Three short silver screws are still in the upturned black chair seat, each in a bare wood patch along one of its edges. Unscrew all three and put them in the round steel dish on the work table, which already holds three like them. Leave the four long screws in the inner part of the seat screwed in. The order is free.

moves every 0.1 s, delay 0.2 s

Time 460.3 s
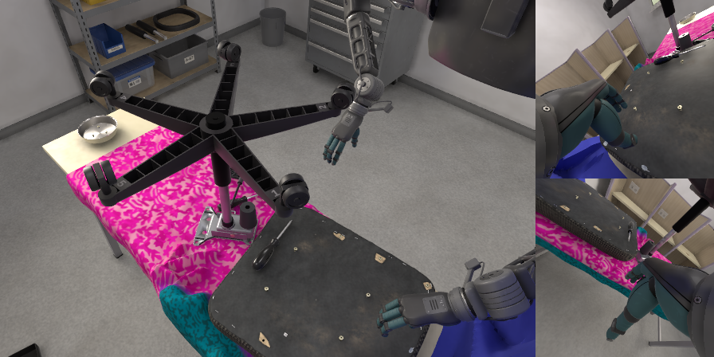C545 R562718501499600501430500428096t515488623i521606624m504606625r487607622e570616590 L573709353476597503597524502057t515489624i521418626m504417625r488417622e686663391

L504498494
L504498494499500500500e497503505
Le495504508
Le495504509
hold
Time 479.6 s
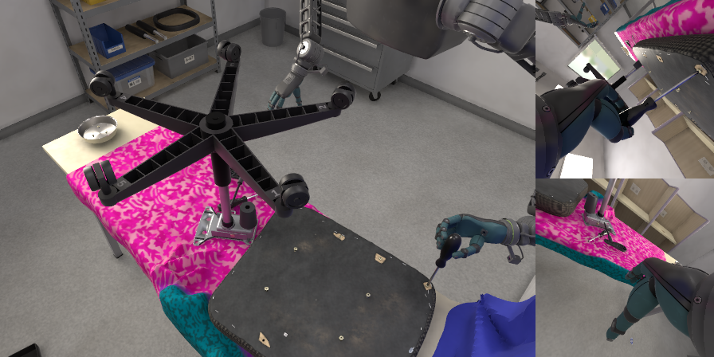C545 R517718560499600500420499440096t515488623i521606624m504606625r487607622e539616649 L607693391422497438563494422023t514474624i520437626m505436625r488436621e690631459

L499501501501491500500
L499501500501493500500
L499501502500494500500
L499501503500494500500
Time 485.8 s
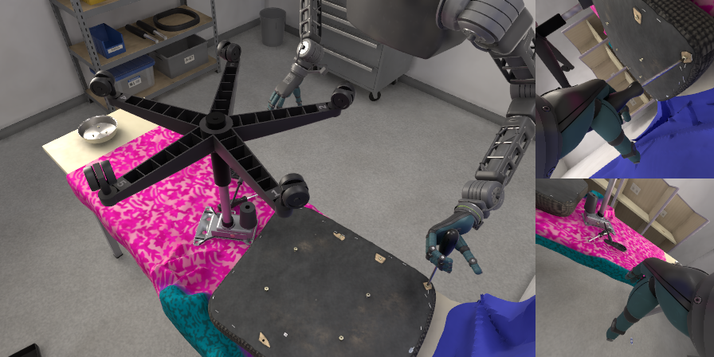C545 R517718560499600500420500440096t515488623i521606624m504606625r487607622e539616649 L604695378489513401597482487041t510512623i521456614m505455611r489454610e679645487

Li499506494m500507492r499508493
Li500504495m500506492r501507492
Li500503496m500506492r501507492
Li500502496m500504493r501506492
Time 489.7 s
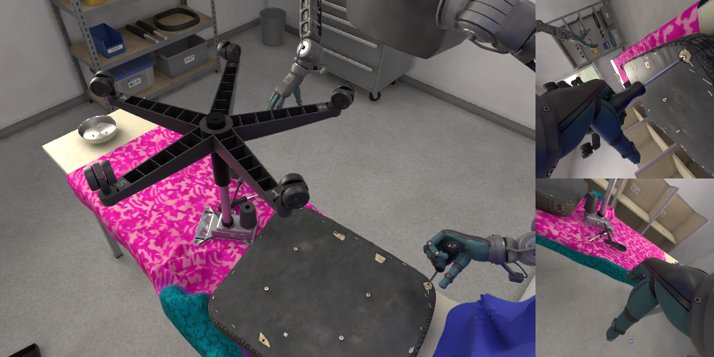C545 R517718560499600500420500440096t515488623i521606624m504606625r487607622e539616648 L592697381414527457539483410029t510512623i520469585m505467583r491470578e685620431

Li500500496r500502492
Li500499496m500499495r500499495
Lr500499496
Li500499497m500498497r500499496
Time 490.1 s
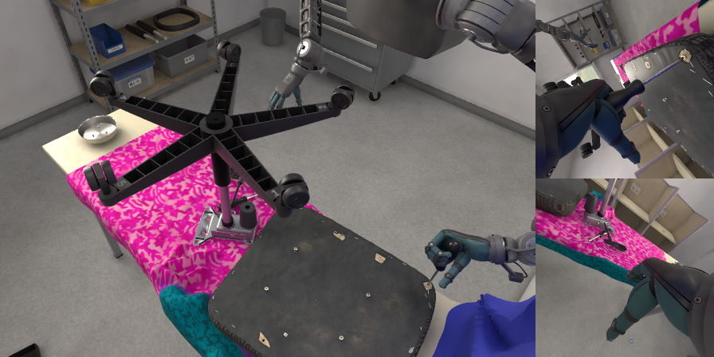C545 R517718560499600500420500440096t515488623i521606624m504606625r487607622e539616648 L592697381414527457539483410028t510512623i519469581m505469575r491472570e685620432

Li500499497m500498497r500499496
Li500499497m501498496
Li500499497r500499496
Li500499497r500499496
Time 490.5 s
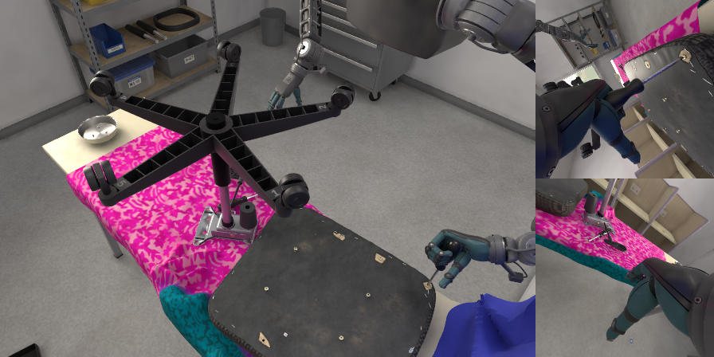C545 R517718560499600500420500440096t515488623i521606624m504606625r487607622e539616648 L592697381414527457539483410030t510512623i519468577m505467572r491471567e685620432

Li500498497
hold
Lt497499500i501498497
hold
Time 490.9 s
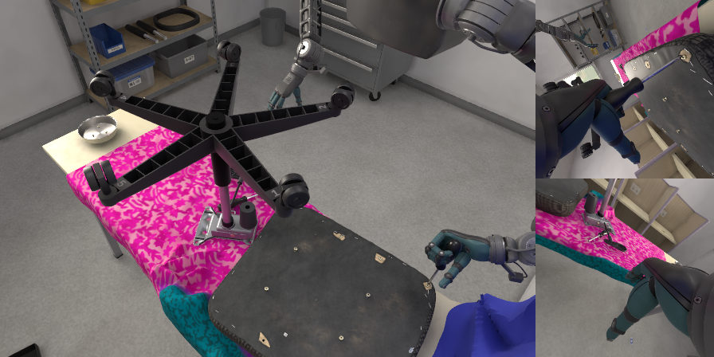C545 R517718560499600500420500440096t515488623i521606624m504606625r487607622e539616648 L592697381414527457539483410031t510512623i519466573m506466571r491470566e685620432

Le501512511
Le501523520
Le499526523
Le496526522
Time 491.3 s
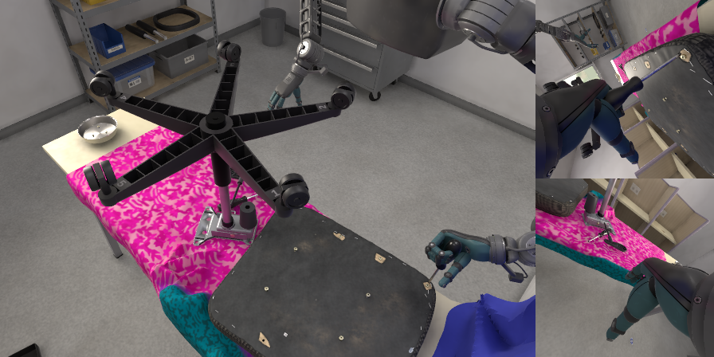C545 R517718560499600500420499440096t515488623i521606624m504606625r487607622e539616648 L592697381414527457539483410030t508511623i520465572m506466571r491470566e685622433

L499500500e494526522
Le492527522
L501501498500491500500e493527533
L504502493500477500500
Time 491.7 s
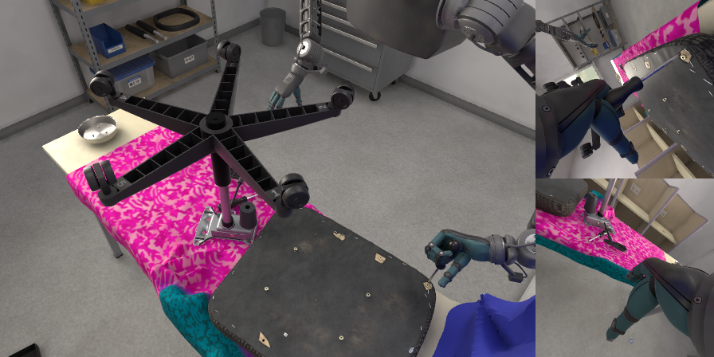C545 R517718560499600500420500440096t515488623i521606624m504606625r487607622e539616648 L592697381414527457540483410030t507511623i520465572m506466571r491470566e684634443

L508503491500468500500
L511502490500465500500
L512501491501464500500
L512502494501464500500
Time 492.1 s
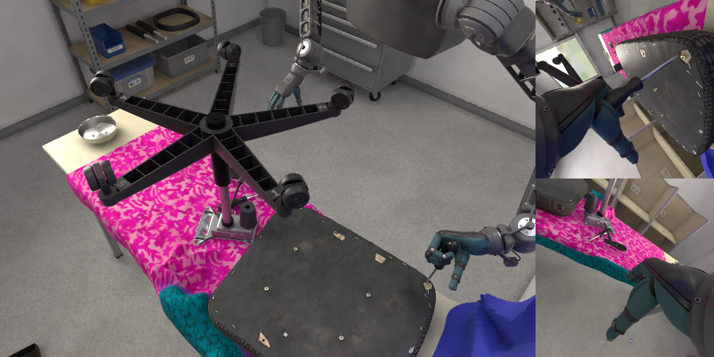C545 R517718560499600500420500440096t515488623i521606624m504606625r487607622e539616648 L595698377433527430568482429030t507511623i520465572m506466571r491470566e683642459

L513502496500464500500
L514502497500464500500
L514502499500464500500
L514502501500464500500
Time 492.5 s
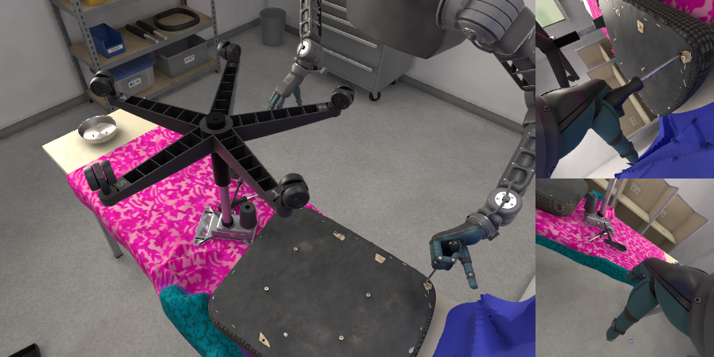C545 R517718560499600500420500440096t515488623i521606624m504606625r487607622e539616648 L602698373478527406595483472030t507511623i520465572m506466571r491470566e683643475

L514503503500464500500
L513503505500464499500e475525517
L511503508500464499500e466531518
L511503509500464499500e463531511
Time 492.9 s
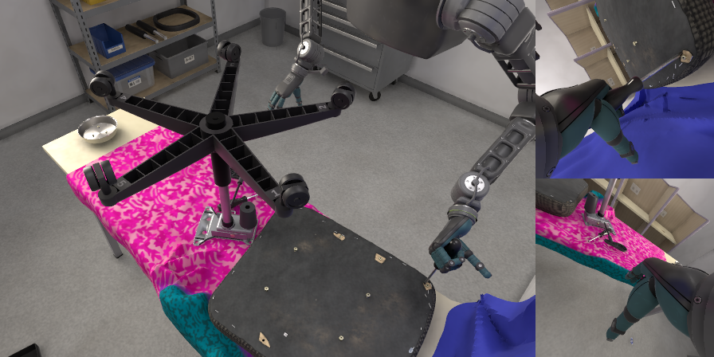C545 R517719560499600500420499440096t515488623i521606624m504606625r487607622e539616648 L611697373528527408596483524030t507511623i520465572m506466571r491470566e681645479

L510503510500464499500e463528500
L509503511500464499500e466525487
L507503513500464499500e468522477
L506503513500464499500e464522476
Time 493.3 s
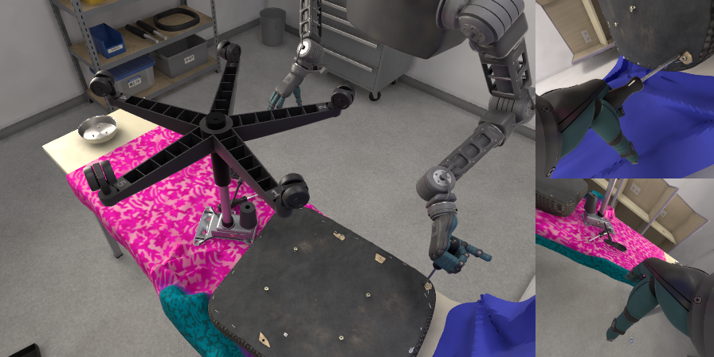C545 R517718560499600500420499440096t515488623i521606624m504606625r487607622e539616649 L617697377570527434571483569030t507511623i520465572m506466571r491470566e667656483

L504502511500473499500e470516482
L500502506501487499500e484508491
Le495502496
hold
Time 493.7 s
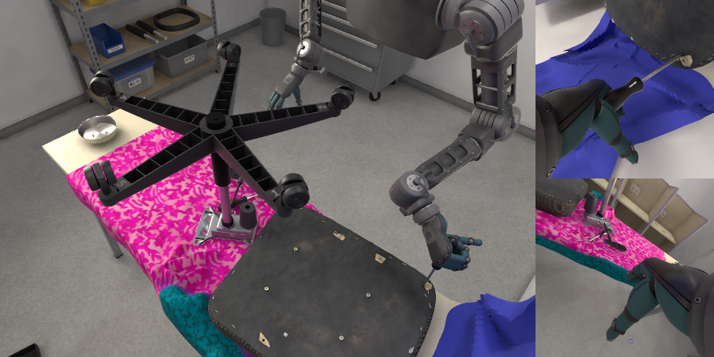C545 R517718560499600500420499440096t515488623i521606624m504606625r487607622e539616649 L620697383591528470536483592030t507511623i520465572m506466571r491470566e655665475

hold
Le496501503
Le491503510
L499502500500500499500e487504514
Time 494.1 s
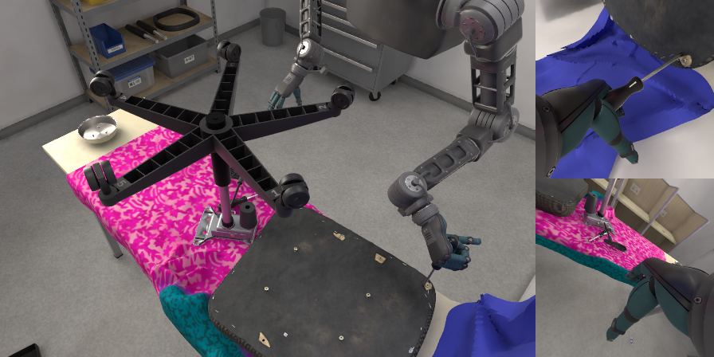C545 R517718560499600500420499440096t515488623i521606624m504606625r487607622e539616649 L621697383592528471534483592030t507511623i520465572m506466571r491470566e653665474

L498501500500501499500e488504515
L496495498500508497500e497500514
L493489495500516496500e513494508
L492489491499523495500
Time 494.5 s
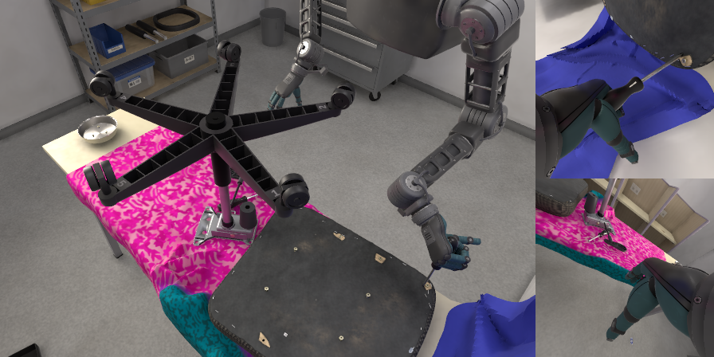C545 R517719560499600500420499440096t515488623i521606624m504606625r487607622e539616648 L620697383591527470535482592030t508511623i520465572m506466571r491470566e649666480

L491494489499529496500
L491498490500531497500
L492500492500532499500
L492500492500532500500
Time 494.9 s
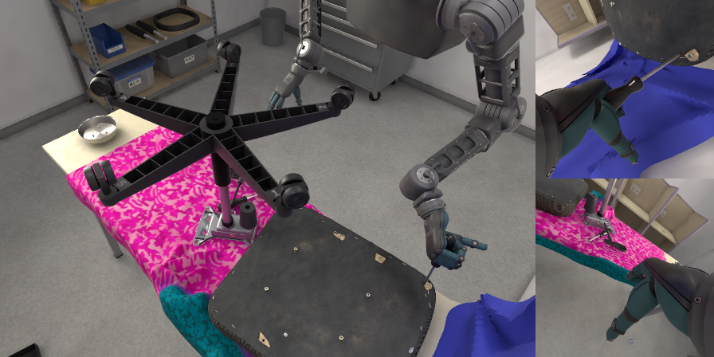C545 R517718560499600500420500440096t515488623i521606624m504606625r487607622e539616649 L616693379580522444560480577030t507511623i520465572m506466571r491470566e660662481

L491500493500532501500
L490499494500532501500e538461477
L489499496501533500500e531464479
L488499497501533500500e520474489
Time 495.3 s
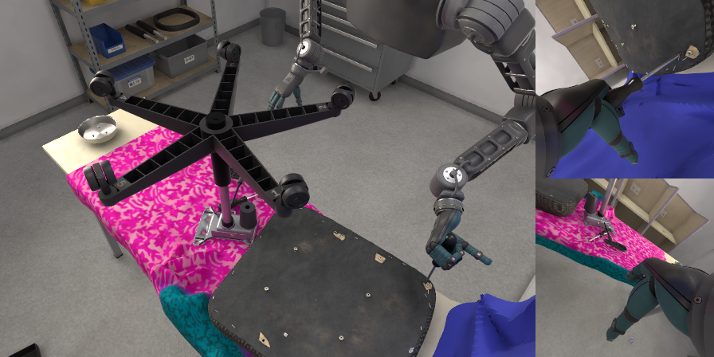C545 R517718560499600500420500440096t515488623i521606624m504606625r487607622e539616649 L610693374541521411591480536030t507511623i520465572m506466571r491470566e679648475

L487499498500531501500e504495510
L489501501500528501500e485518532
L490502503501525500500e476528534
L489499504500525501500
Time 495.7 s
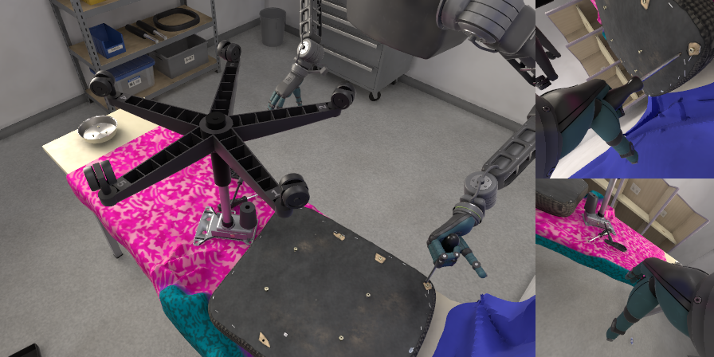C545 R517718560499600500420500440096t515488623i521606624m504606625r487607622e539616649 L603693372496522403597479492030t507511623i520465572m506466571r491470566e687638471

L490500503501528499500
L490498504500531500500
L490498506500532500500
L489499509500532501500
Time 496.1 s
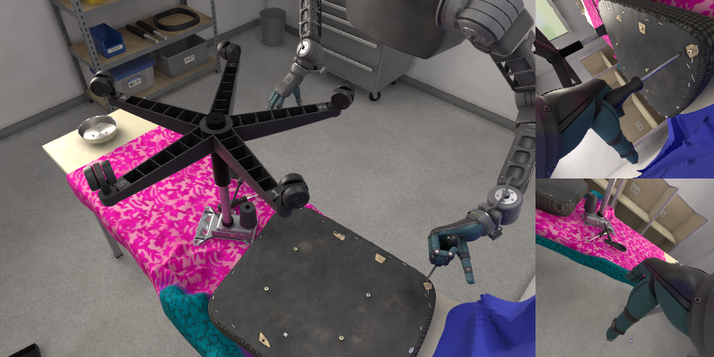C545 R517718560499600500420499440096t515488623i521606624m504606625r487607622e539616649 L598694374460523412587478455030t507511623i520465572m506466571r491470566e679647479

L490501509500533500500
L493502509500531500500
L495502507501524500500
L496503506501517499500
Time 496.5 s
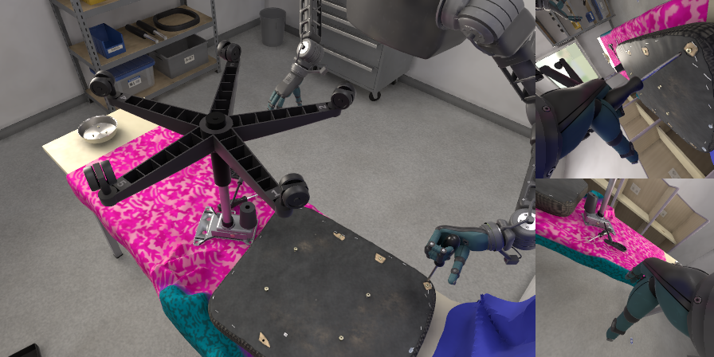C545 R517718560499600500420500440096t515488623i521606624m504606625r487607622e539616649 L592694379423523440556479420030t507511623i520465572m506466571r491470566e680646464

L498502504
L499501502500503500500
L500501501
hold
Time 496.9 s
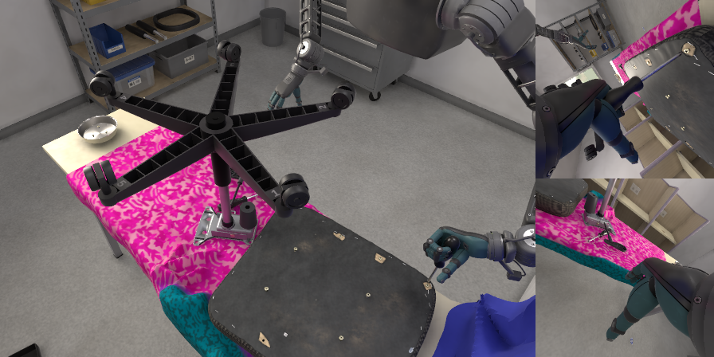C545 R517718560499600500420499440096t515488623i521606624m504606625r487607622e539616649 L591695382413524457539479410030t507511623i520465572m506466571r491470566e679645453

hold
L501502498
L501503497
hold
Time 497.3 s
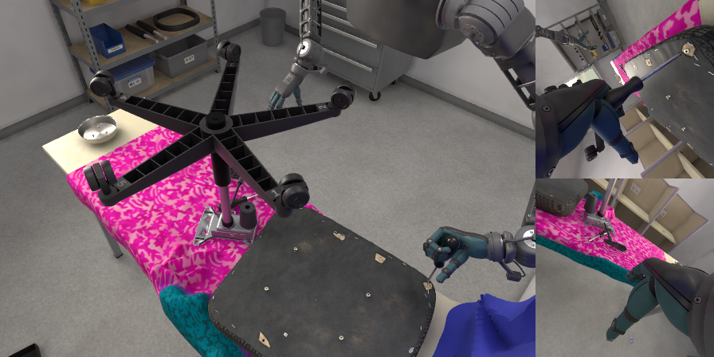C545 R517718560499600500420500440096t515488623i521606624m504606625r487607622e539616649 L591695382413523457538480410030t507511623i520465572m506466571r491470566e679645453

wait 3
L500501500
hold
L500501500
hold
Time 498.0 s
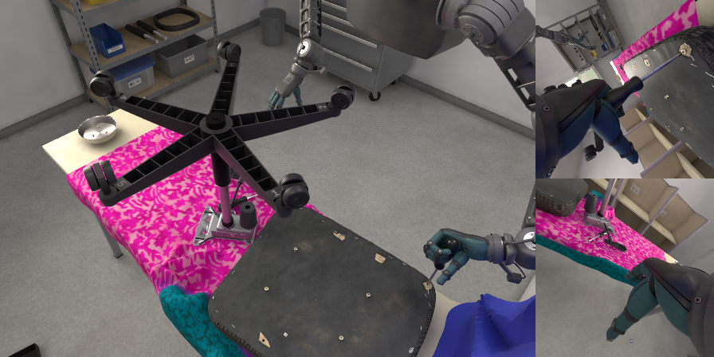C545 R517718560499600500420500440096t515488623i521606624m504606625r487607622e539616649 L591696381413523457538480410030t507511623i520465572m506466571r491470566e678645452

L500501500
hold
L500501500
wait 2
L501501500500497500500
L502501497500490500500
L503502495500484500500
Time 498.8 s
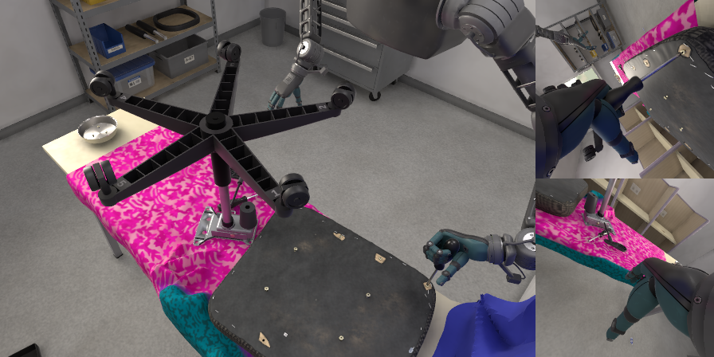C545 R517718560499600500420500440096t515488623i521606624m504606625r487607622e539616649 L591697381413524457538480410030t507511623i520465572m506466571r491470566e678645452

L505502494500481500500
L505502494500480499500
L506502495500480500500
L506502495500480500500
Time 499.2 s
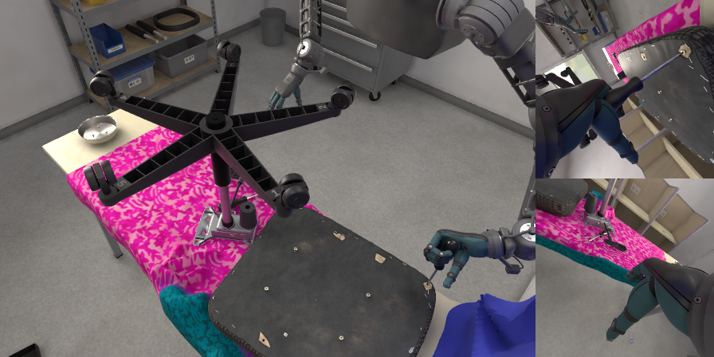C545 R517718560499600500420500440096t515488623i521606624m504606625r487607622e539616649 L592697379421524444552479417030t507511623i520465572m506466571r491470566e679646459

L507502497499480500500
L507502497499480500500
L508503497500480500500
L508503497500480500500
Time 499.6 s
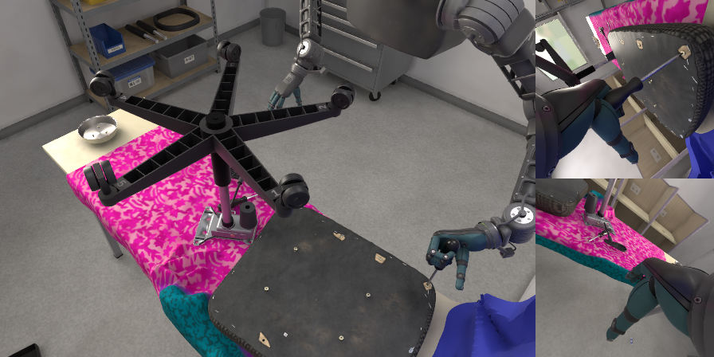C545 R517718560499600500420499440096t515488623i521606624m504606625r487607622e539616649 L595697375441525424574478436030t507511623i520465572m506466571r491470566e680646470

L508502499499480500500
L507502500499480499500
L507502500499480499500
L509502500499481500500
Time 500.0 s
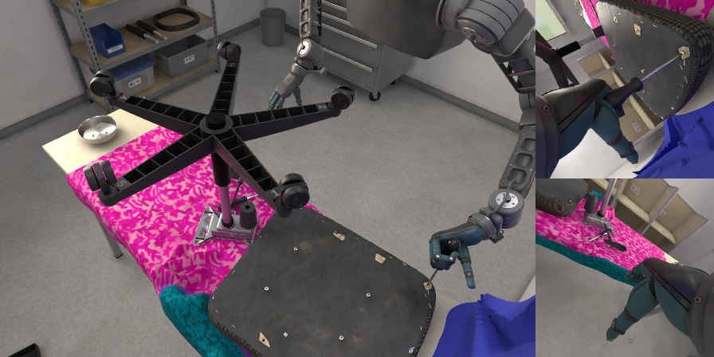C545 R517718560499600500420499440096t515488623i521606624m504606625r487607622e539616648 L600696373469525408590478463030t507511623i520465572m506466571r491470566e681646477

L509502501499481500500
L508502500500480499500
L508502500500480499500
L507501503499480499500
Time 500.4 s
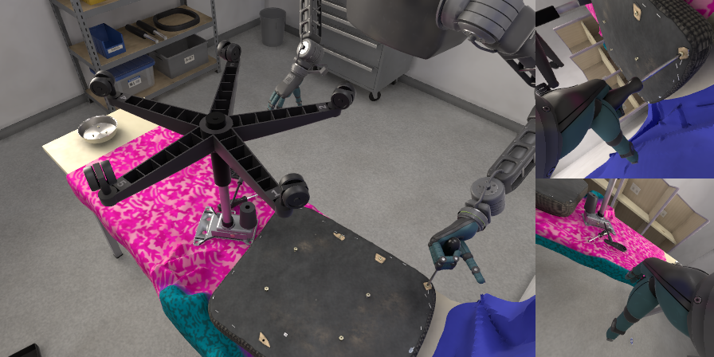C545 R517718560499600500420500440096t515488623i521606624m504606625r487607622e539616648 L604696372495525403597477490030t507511623i520465572m506466571r491470566e688637469

L507501505499480499500
L508502504499480499500
L507502504499480499500
L506502504500480499500
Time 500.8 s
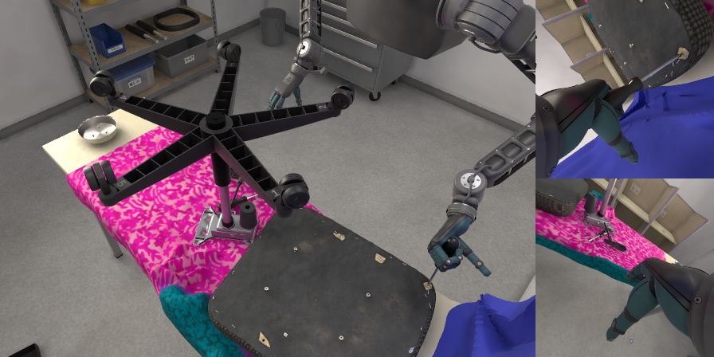C545 R517718560499600500420499440096t515488623i521606624m504606625r487607622e539616649 L609696373524524406595476518030t507511622i520465572m506466571r491470566e688636464

L507502504500480500500
L506500505499482500500
L503501503500490500500
hold
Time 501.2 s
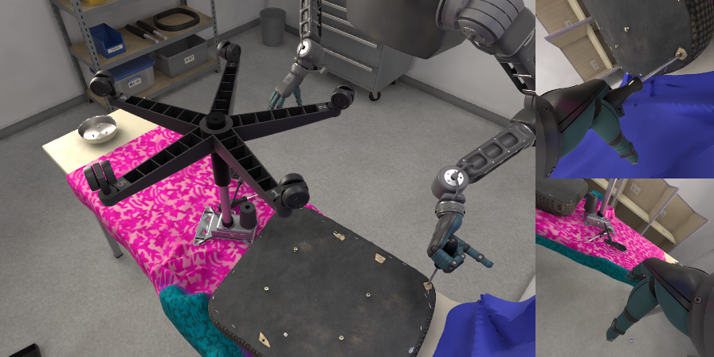C545 R517718560499600500420499440096t515488623i521606624m504606625r487607622e539616649 L613696374550524417586475545030t507511622i520465572m506466571r491470566e680646470

hold
hold
hold
hold
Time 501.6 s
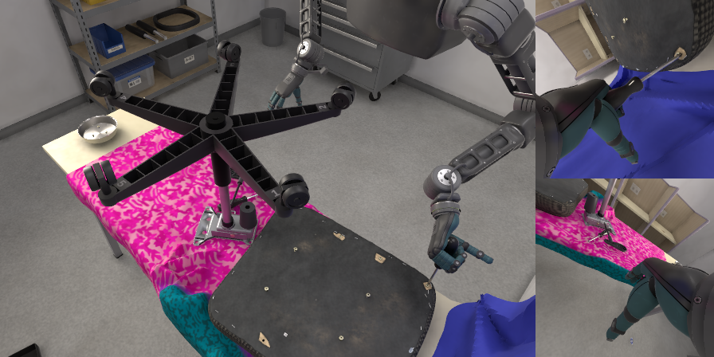C545 R517718560499600500420500440096t515488623i521606624m504606625r487607622e539616649 L615696375557524421582475552030t507511623i520465572m506466571r491470566e677649472

Le495505510
Le490508518
L499500501e488509520
L499497501499504501500e498501514
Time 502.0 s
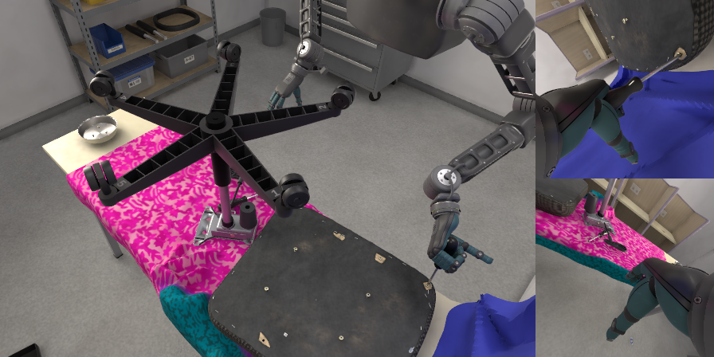C545 R517718560499600500420500440096t515488623i521606624m504606625r487607622e539616649 L615696375557523421582475552030t507511623i520465572m506466571r491470566e677650473

L498493501498511502500
L495492499498520503500
L493494498498526504500
L491497498498530503500
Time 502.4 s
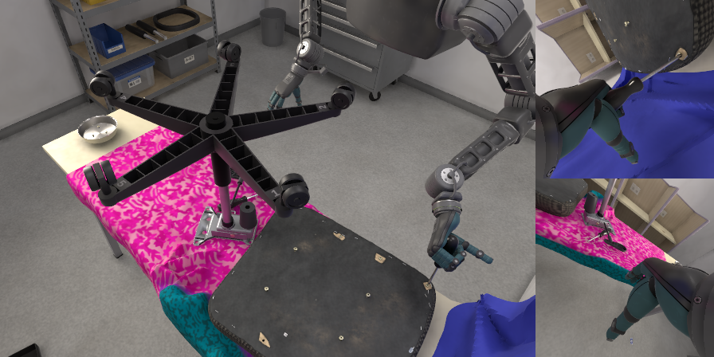C545 R517718560499600500420499440096t515488623i521606624m504606625r487607622e539616649 L614695375551523417585476546030t507511623i520465572m506466571r491470566e676650479

L490499498499531502500
L488499498500530501500
L489500500500527500500
L489501502500525500500
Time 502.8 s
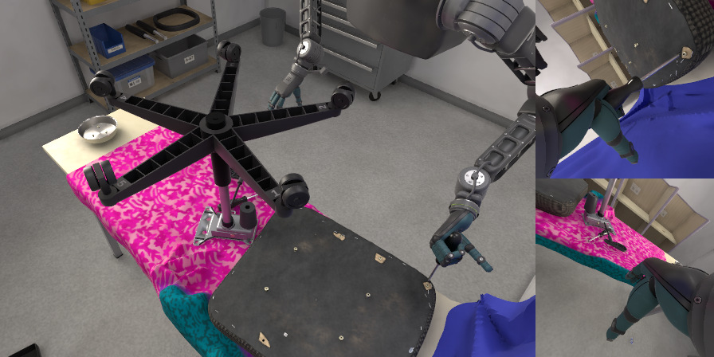C545 R517718560499600500420500440096t515488623i521606624m504606625r487607622e539616649 L608693374512522403598481508030t507511623i520465572m506466571r491470566e685640478

L488501504500527500500
L488498502500530500500
L488498503500532500500
L488499505500532500500
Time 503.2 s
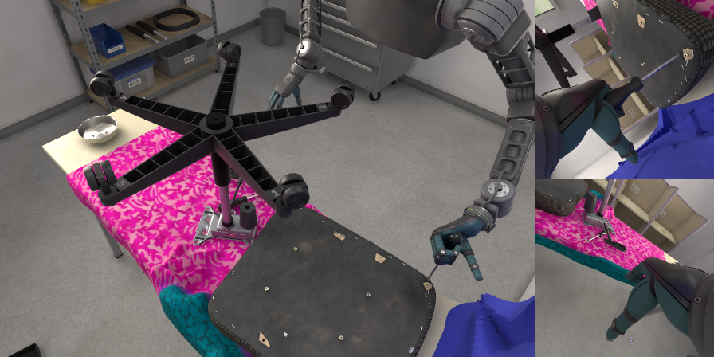C545 R517718561499600500420499440096t515488623i521606624m504606625r487607622e539616649 L602694375474522406593480470030t507511623i520465572m506466571r491470566e677648485

L490500507500532501500
L491500507500531500500
L493501506500525500500
L494501506500519500500
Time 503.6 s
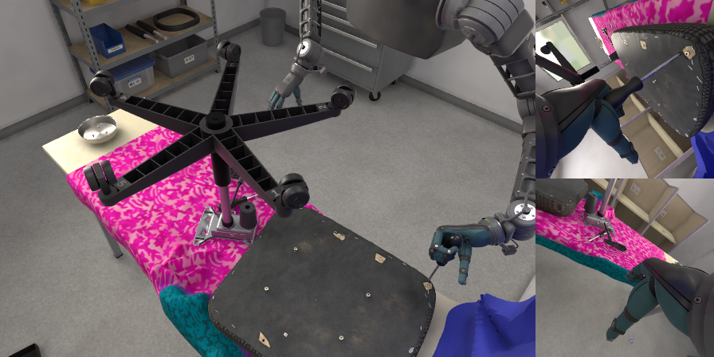C545 R517718560499600500420499440096t515488623i521606624m504606625r487607622e539616649 L597694377439522424573480435030t507511622i520465572m506466571r491470566e679648470

L497502505500511500500
hold
hold
hold
